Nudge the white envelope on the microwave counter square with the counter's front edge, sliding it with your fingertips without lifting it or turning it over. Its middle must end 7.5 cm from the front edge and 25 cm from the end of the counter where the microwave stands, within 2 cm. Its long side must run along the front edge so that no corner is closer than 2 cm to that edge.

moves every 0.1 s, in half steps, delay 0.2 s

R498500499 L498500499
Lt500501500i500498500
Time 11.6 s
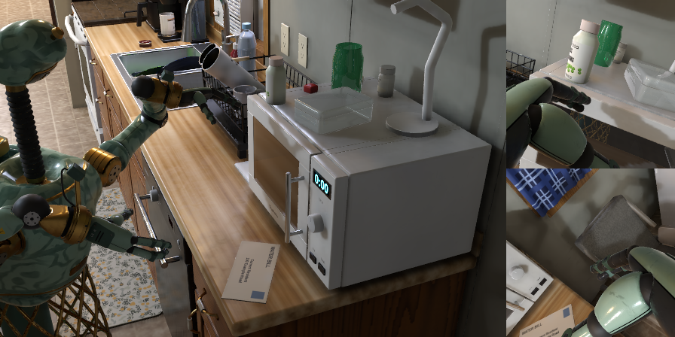C528 R452643461547539579572536440080t513490603i518589604m503590605e363635425 L482632569576546453446505416081t513510603i518411604m503411605e430651610

R496500501 Lt500507497i500492496m500495498
R496500501 L496500501t500513493i500486493m500489494
Lt499517489i500482487m500482488
Lt499514489i500485489m500487490
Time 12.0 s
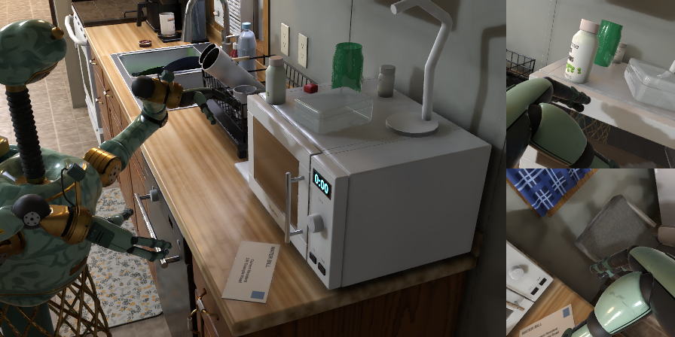C528 R452643461547539579572536440080t513490603i518589604m503590605e363635425 L482632569576546454446505416081t513514602i518408603m503408604e430651610

Lt499509492i500491492m500491493
Li500495495m500494495
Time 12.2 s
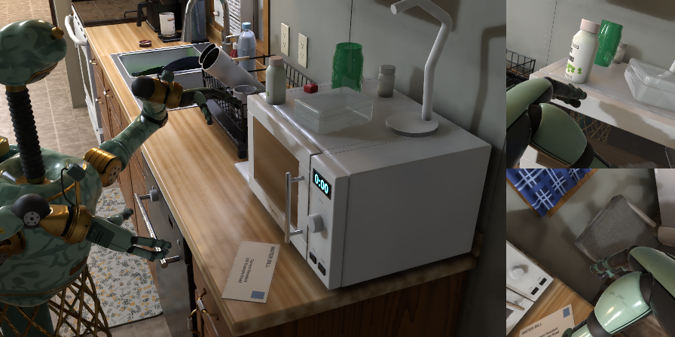C528 R452643461547539579572536440080t513490603i518589604m503590605e363635425 L482632569576546454446505416081t512525595i518397596m503397597e430651610

Lt501502498
hold
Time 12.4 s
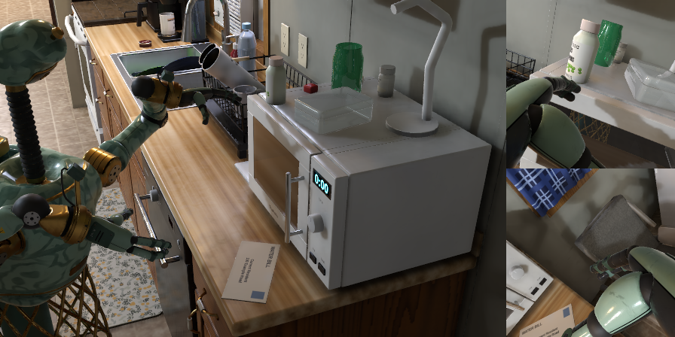C528 R452643461547539579572536440080t513490603i518589604m503590605e363635425 L482632569576546454446505416081t512530591i518391591m503393593e430651610

L498510486501502502500
L503526466504508507500
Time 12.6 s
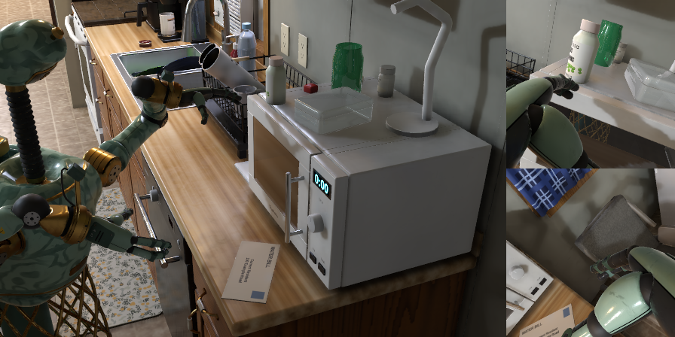C528 R452643461547539579572536440080t513490603i518589604m503590605e363635425 L482632569576546454446505416081t512531590i518390590m503390591e430651610

L506542448506512513500e518488484
L508556433507514519500e526484480
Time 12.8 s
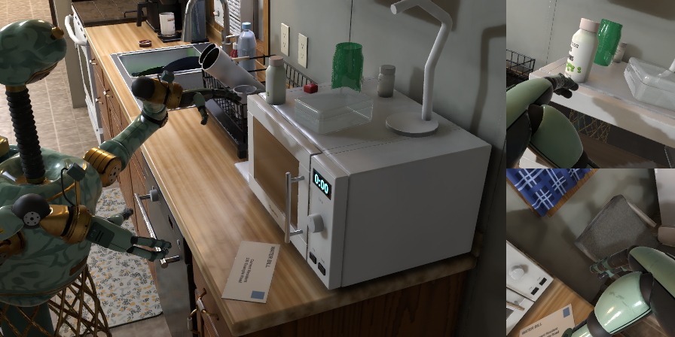C528 R452643461547539579572536440080t513490603i518589604m503590605e363635425 L482634567574547453444505417081t513531589i518390589m503389591e431650609

L510566426510514520500
L510570426512512520500
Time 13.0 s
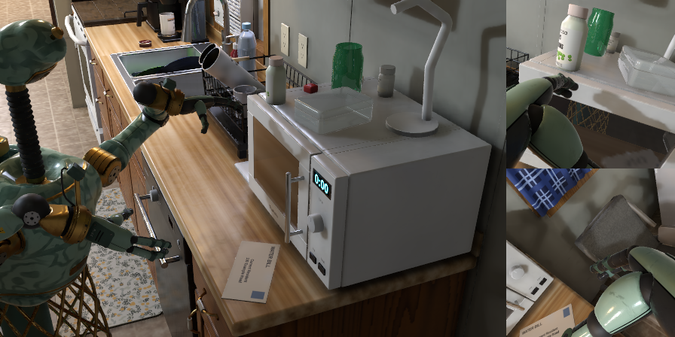C528 R452643461547539579572536440080t513490603i518589604m503590605e363635425 L483640560569553451440503420081t513531589i518390589m503389591e434648607

L509574429512512520500
L510576433511512518500
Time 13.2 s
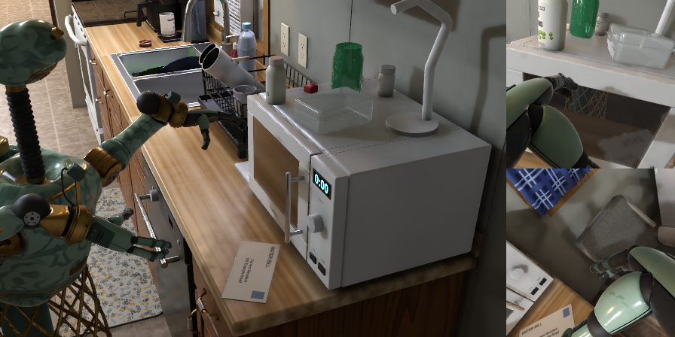C528 R452643461547539579571536440080t513490603i518589604m503590605e363635425 L484647552563560450436502423081t513531589i518390589m503389591e437645604

L509576435510510514500
L507578438510510512500
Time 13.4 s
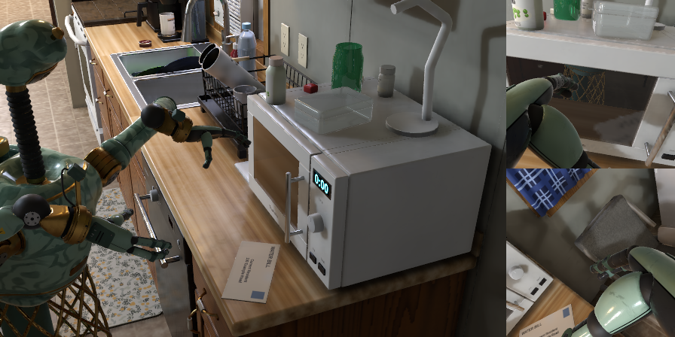C528 R452643461547539579571536440080t513490603i518589604m503590605e363635425 L485656544556567450433501426081t513531589i518390589m503389591e441643599

L505580438512512511500
L505582438511512509500
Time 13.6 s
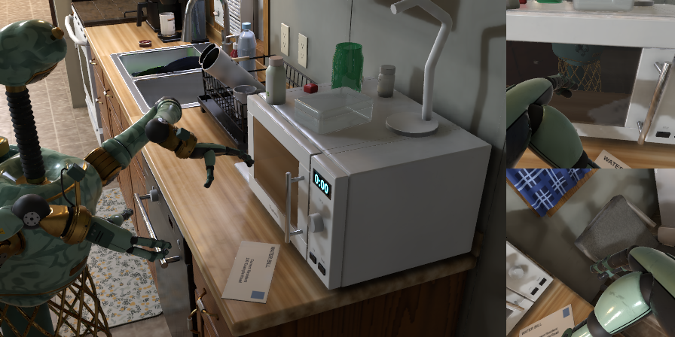C528 R452643461547539579571536440080t513490603i518589604m503590605e363635425 L486665536551571452431501428081t513531589i518390589m503389591e445641594

L506582440510512506500
L508582441508512506500
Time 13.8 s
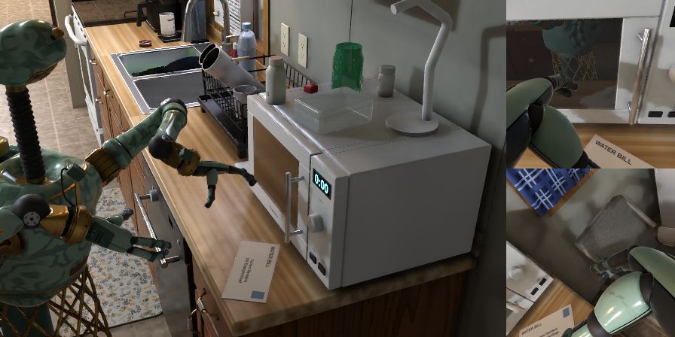C528 R452643461547539579571536440080t513490603i518589604m503590605e363635425 L487674530546576453427501431081t513531589i518390589m503389591e449640587

L509578445507514504500
L509570452507514502500
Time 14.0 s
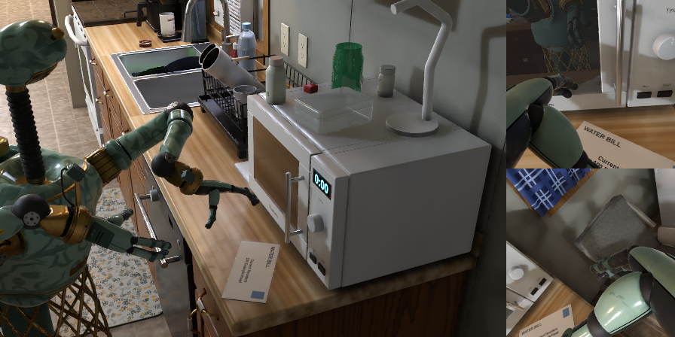C528 R452643461547539579571536440080t513490603i518589604m503590605e363635425 L488684523542578454424502434081t513531589i518390589m503389591e453642579

L507556460505510503500
L504540472502508501500
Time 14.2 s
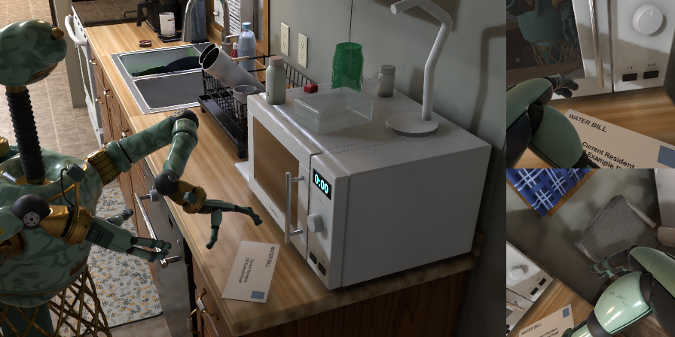C528 R452643461547539579571536440080t513490603i518589604m503590605e363635425 L489693516538581454421502439081t513531589i518390589m503389591e456644573

L502524487502506499500
L501508498
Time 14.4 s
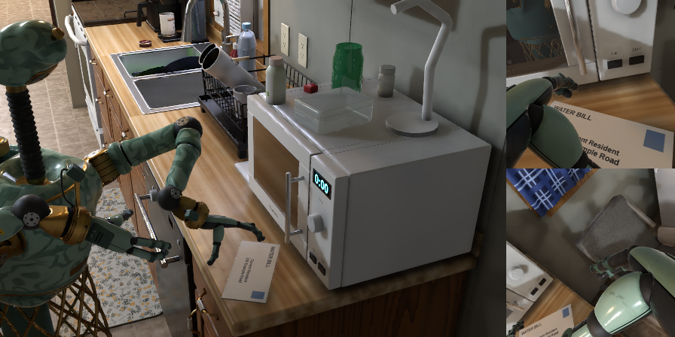C528 R452643461547539579571536440080t513490603i518589604m503590605e363635425 L490699512535582455419503441081t513531589i518390589m503389591e458646569

hold
hold
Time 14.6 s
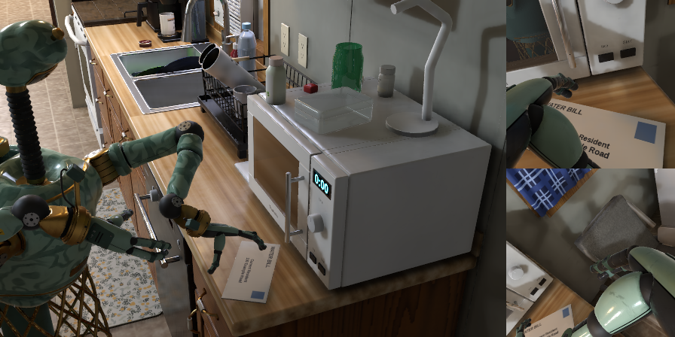C528 R452643461547539579572536440080t513490603i518589604m503590605e363635425 L490701511535582455418503443081t513531589i518390589m503389591e458647568

hold
hold
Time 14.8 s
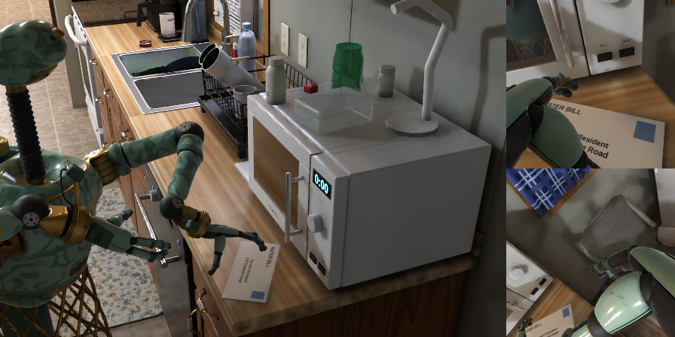C528 R452643461547539579572536440080t513490603i518589604m503590605e363636425 L490701511535582455418503443081t513531589i518390589m503389591e458647568

hold
L497500505
hold
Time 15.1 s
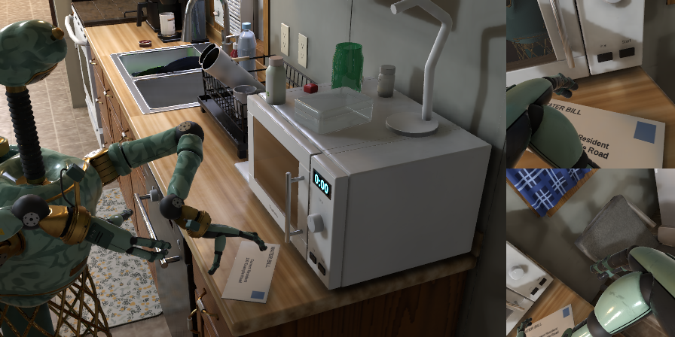C528 R452643461547539579572536440080t513490603i518589604m503590605e363635425 L490700511535582455418503443081t513531589i518390589m503389591e458647568

hold
L501500502
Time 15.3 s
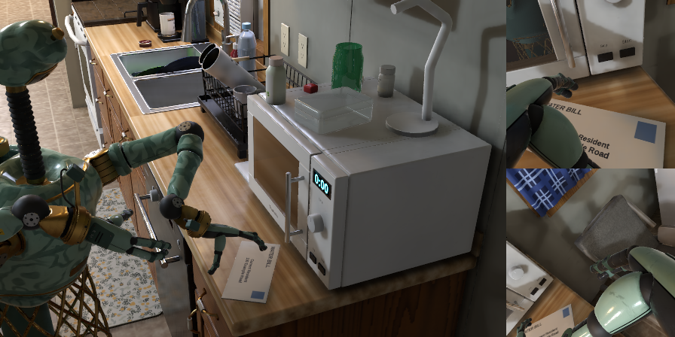C528 R452643461547539579572536440080t513490603i518589604m503590605e363635425 L490700511535582455418503443081t513531589i518390589m503389591e458647569

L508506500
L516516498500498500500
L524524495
